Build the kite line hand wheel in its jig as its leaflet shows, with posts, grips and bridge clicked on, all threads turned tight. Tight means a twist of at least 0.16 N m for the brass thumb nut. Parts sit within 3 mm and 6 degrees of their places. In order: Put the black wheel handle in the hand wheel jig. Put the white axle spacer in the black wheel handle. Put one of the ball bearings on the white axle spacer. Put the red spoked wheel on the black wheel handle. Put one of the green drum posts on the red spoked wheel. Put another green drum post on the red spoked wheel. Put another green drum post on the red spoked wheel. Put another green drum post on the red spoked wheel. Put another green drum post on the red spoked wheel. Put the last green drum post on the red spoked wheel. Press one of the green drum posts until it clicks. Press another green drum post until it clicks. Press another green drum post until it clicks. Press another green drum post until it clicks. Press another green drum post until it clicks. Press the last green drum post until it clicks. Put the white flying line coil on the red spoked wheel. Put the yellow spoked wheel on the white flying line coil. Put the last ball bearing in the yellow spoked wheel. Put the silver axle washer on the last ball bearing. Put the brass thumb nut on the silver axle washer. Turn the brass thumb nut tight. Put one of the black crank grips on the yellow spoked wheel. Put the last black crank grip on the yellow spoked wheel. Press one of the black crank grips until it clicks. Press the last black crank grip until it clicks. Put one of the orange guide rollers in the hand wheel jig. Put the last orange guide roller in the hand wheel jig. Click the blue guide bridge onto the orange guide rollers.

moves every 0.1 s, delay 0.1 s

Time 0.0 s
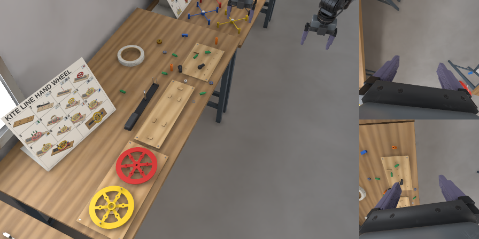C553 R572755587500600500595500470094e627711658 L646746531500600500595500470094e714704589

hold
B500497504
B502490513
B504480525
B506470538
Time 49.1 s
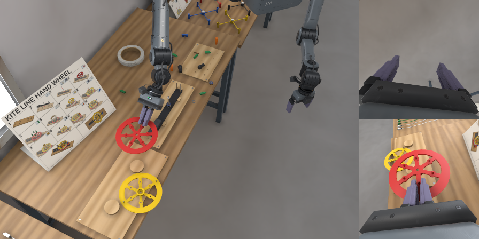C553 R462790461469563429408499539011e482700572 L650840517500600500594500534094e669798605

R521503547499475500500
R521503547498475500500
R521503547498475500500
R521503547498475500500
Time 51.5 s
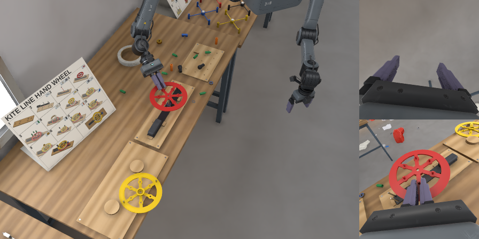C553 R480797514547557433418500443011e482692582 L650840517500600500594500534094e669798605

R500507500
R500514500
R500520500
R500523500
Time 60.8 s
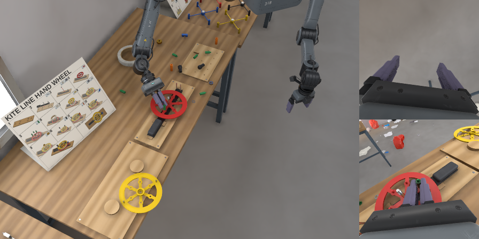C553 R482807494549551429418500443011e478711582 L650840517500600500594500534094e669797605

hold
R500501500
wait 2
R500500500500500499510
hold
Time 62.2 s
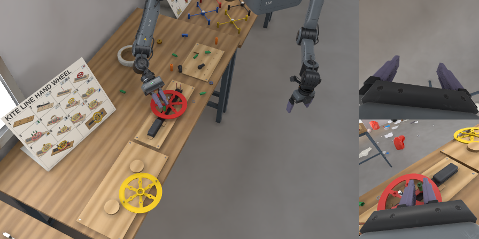C553 R482800494548551429417501444021e478703587 L650840517500600500594500534094e669797605

R483480512511525505504
R480496515514531505500e510466521
R478506516516533504500
R476508516516533502500
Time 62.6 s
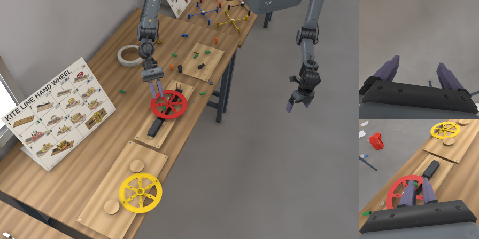C553 R474795500514566427402501481021e482688596 L650840517500600500594500534094e669798605

R476508516516533500500
R476508515517534497500
R476508516516534495500
R476508516515534494500
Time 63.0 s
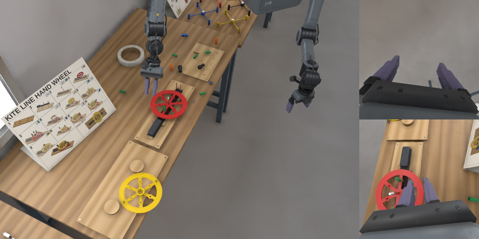C553 R463798507483583447405501532025e484683593 L650840517500600500594500534094e669797605

R476509516515534492500
R476509515514534489500
R476509515512534488500
R476509516510534487500
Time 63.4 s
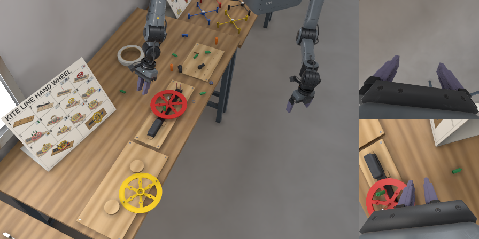C553 R453801514475594477434501575025e483688585 L650840517500600500594500534094e669797605

R477509516508534485500
R477508516506534484500
R477508516504534484500
R477509516503534484500
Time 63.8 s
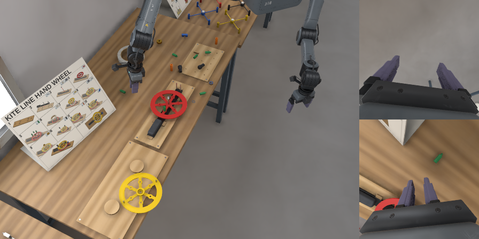C553 R442805521491600497480501598025e481698578 L650840517500600500594500534094e669798605

R476509516500533484500
R476508516498533484500
R478507515496531486500
R482506513495526488500
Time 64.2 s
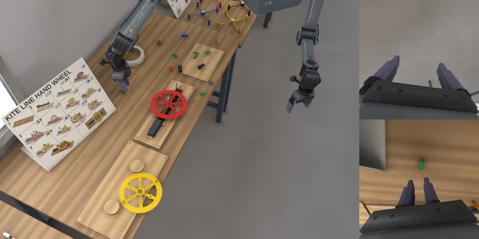C553 R432809528515599495531500595025e480709575 L650840517500600500594500534094e669798605

R487505509497518492500
R494504504499508497500
R499503500
hold
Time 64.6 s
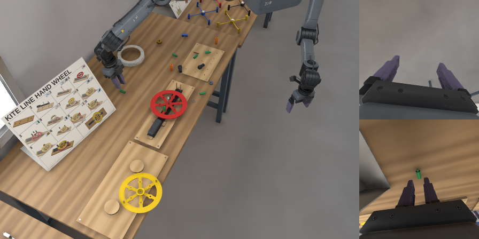C553 R428811531522597487552500586025e479713575 L650840517500600500594500534094e669797605

hold
hold
R500513500
R500525500
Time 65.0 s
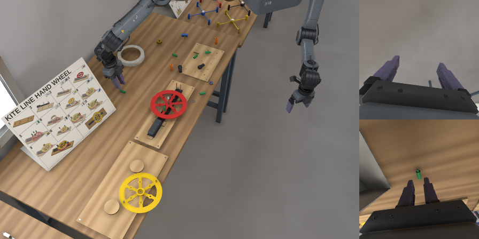C553 R427813531522597487551500586025e479715575 L650840517500600500594500534094e669797605

R502525500
R501518501
R499510500
hold
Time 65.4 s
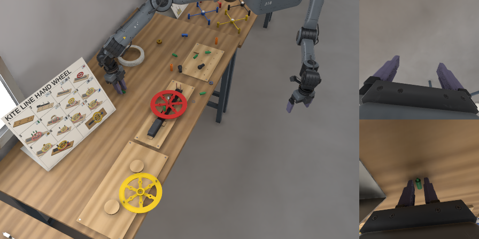C553 R428821531522597487551500586025e479719574 L650840517500600500594500534094e669797605

hold
R500499500500499500475
hold
hold
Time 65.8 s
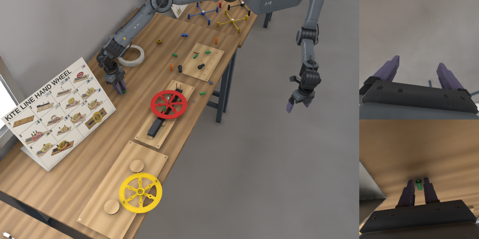C553 R428821531522597487551500586025e479719574 L650840517500600500594500534094e669797605

hold
hold
hold
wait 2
R501484500500498502500
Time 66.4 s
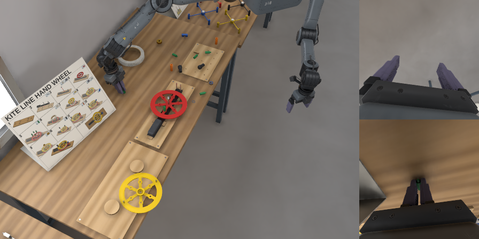C553 R428821531522597487551500586012e479719574 L650840517500600500594500534094e669797605

R504470498501495504500
R511474493505485509500
R520486488507476515500e501478505
R524492486507471519500e501477510
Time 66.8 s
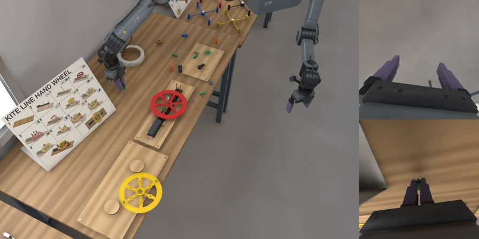C553 R431812529513599494536501593012e479709577 L650840517500600500594500534094e669798605

R523493487505470521500
R522495487502471521500
R522496486499471521500
R522496487497471521500
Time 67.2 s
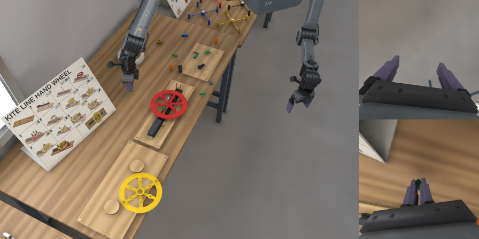C553 R441809523482598498492500600012e480699582 L650840517500600500594500534094e669798605

R523496487495471520500
R522496487492471519500
R522496487490471518500
R522496487487471517500
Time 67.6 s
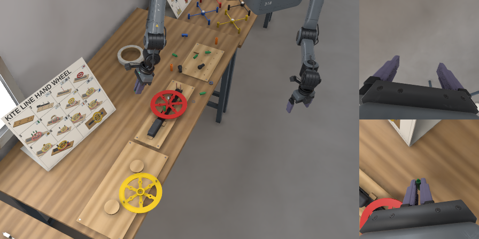C553 R451807517459588476449499586012e482691587 L650840517500600500594500534094e669798605

R522496487486471516500e501493513
R521496488485473513500e499500513
R520496488484474511500e498504504
R518496488483474509500e496511496
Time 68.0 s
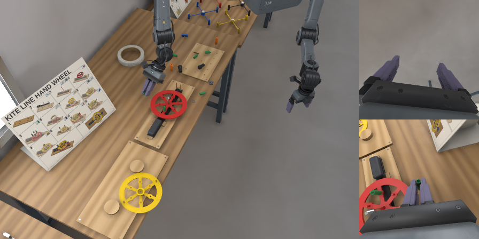C553 R461806512458570442418499558011e482690591 L650840517500600500594500534094e669798605

R517495488483474508500
R518495487481474507500
R520496487479472505500
R520497488480472503500
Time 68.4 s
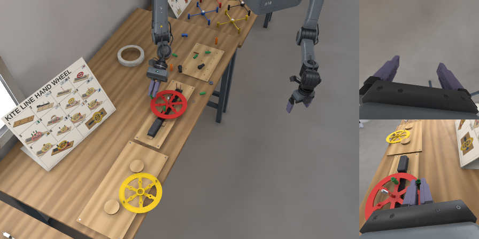C553 R469804507480547414403500523011e479701585 L650840517500600500594500534094e669798605

R517500490483476502500
R513502492487483501500
R507504496
hold
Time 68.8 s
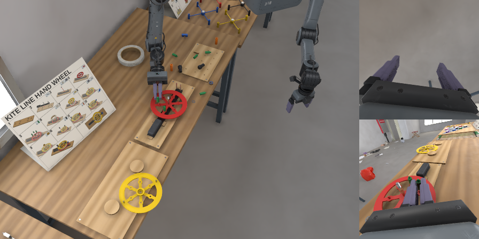C553 R476804503507526404400499492011e479714577 L650840517500600500594500534094e669798605

R500502500500499500500
hold
hold
hold
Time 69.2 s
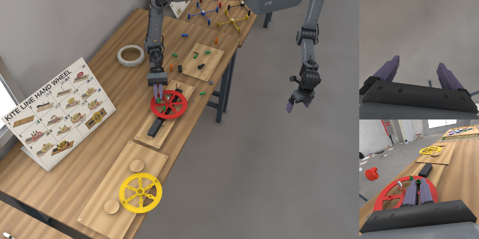C553 R476804503508526404400499491011e479715577 L650840517500600500594500534094e669798605

R500502500
R500504499
R500505499
R499505500
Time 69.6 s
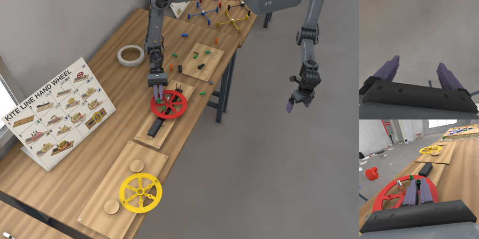C553 R476806503508526404400499491011e479716576 L650840517500600500594500534094e669798605

R499505500
R500505500
hold
hold
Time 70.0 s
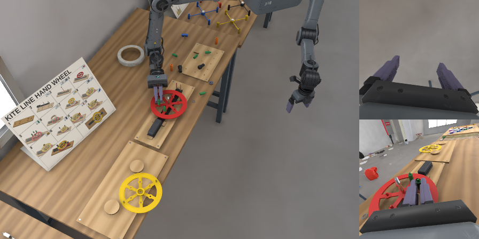C553 R476808503508526404400499491011e479718575 L650840517500600500594500534094e669798605

hold
R500500500500500499510
R500500500500500499507
hold
hold
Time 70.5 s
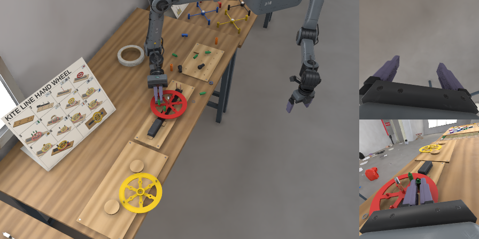C553 R476808503508526404400500491011e479718575 L650840517500600500594500534094e669798605

hold
hold
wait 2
R500499500 L500499500
R500497500 L500497500
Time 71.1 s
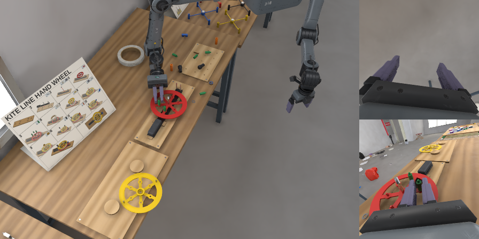C553 R476807503508526404400500491018e479718575 L650840517500600500594500534094e669798605

R500493500e500493501 L500493500e500493500
R500490500e500489500 L500490500e500488500
R500487499e500487499 L500487500e500485500
R500484499e500484500 L500485500e500483500
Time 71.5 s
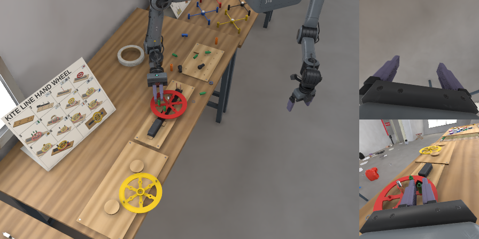C553 R476803503508526404400500491018e479714575 L650835517500600500594500534094e669793605

R500480500e500480500 L500481500e500480500
R500478500e500477501 L500478500e500479500
R500475500e500475502 L500475500e500479499
R500475500e500475502 L500475500e500479499
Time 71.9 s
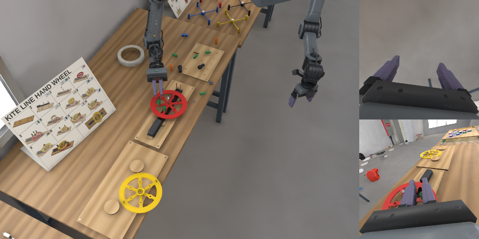C553 R476793503508526404400500491018e479703576 L650826517500600500594500534094e669784605

R500477500e500477501 L500477500e500479499
R500480500e500479500 L500479500e500479500
R500479500e500479500 L500478500e500479500
R500479500e500479500 L500479500e500479500
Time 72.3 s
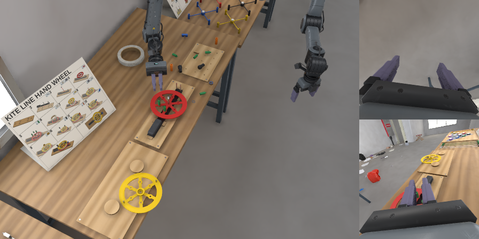C553 R476783503508526404400500491018e479694576 L650815517500600500594500534094e669775605

R500479500e500479500 L500479500e500479500
R500479500e500479500 L500479500e500479500
R500480500e500480500 L500480500e500479500
R500480500e500479500 L500480500e500479500
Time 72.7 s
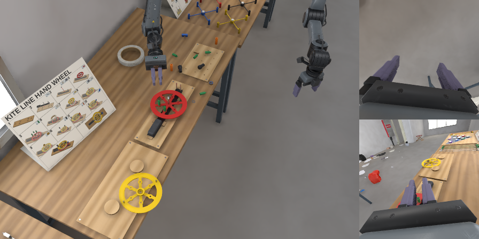C553 R476774503508526404400500491018e479684576 L650806517500600500594500534094e669766605

R500478500e500478500 L500478500e500479500
R500479500e500478500 L500479500e500479500
R500480500e500480499 L500480500e500479500
R500479500e500479500 L500479500e500479500
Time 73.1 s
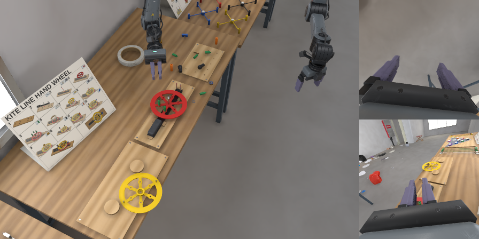C553 R476765503508526404400500491018e479675576 L650797517500600500594500534094e669756605

R500480500e500479500 L500480500e500479500
R500479500e500479500 L500479500e500479500
R500479500e500479500 L500479500e500479500
R500478500e500478500 L500478500e500479500
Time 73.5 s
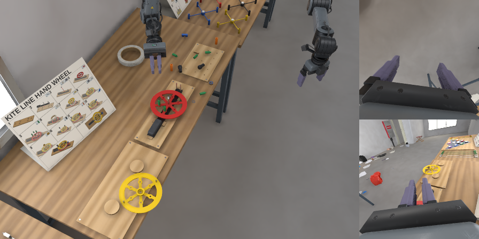C553 R476755503508526404400500491018e479666576 L650787517500600500594500534094e669747605

R500480500e500479499 L500480500e500479500
R500479500e500479500 L500479500e500479500
R500480500e500480500 L500480500e500479500
R500480500e500479500 L500480500e500479500
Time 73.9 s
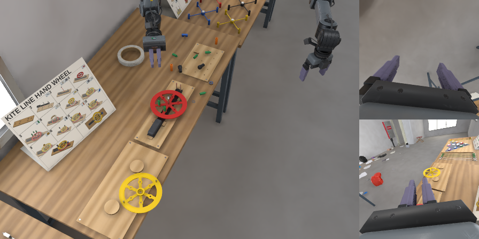C553 R476746503508526404400500491018e479656576 L650778517500600500594500534094e669738605

R500479500e500479500 L500479500e500479500
R500479500e500479500 L500479500e500479500
R500478500e500478500 L500478500e500479500
R500479500e500478500 L500479500e500479500
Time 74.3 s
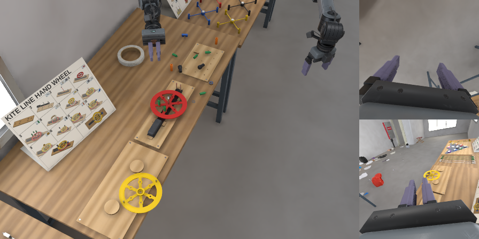C553 R476737503508526404400500491018e479647576 L650769517500600500594500534094e669728605

R500479500e500479500 L500479500e500479500
R500479500e500479500 L500479500e500479500
R500479500e500478500 L500479500e500479500
R500479500e500479500 L500479500e500479500
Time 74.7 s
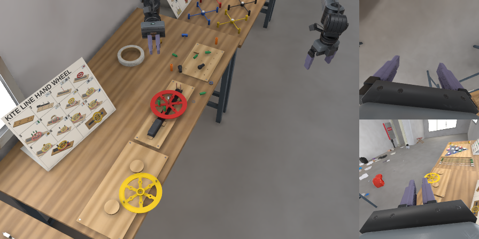C553 R476727503508526404400500491018e479638576 L650760517500600500594500534094e669719605

R500479500e500479500 L500479500e500479500
R500480500e500479499 L500480500e500479500
R500481500e500481498 L500481500e500479500
R500484500e501484497 L500484500e500480501
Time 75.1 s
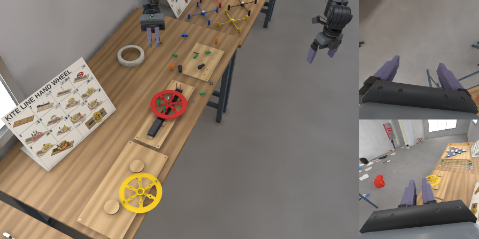C553 R476718503508526404400500491018e479629576 L650751517500600500594500534094e669710605

R500488500e501488497 L500488500e500483501
R500491500e500491499 L500491500e500489500
R500493500e500494500 L500494500e500494500
hold
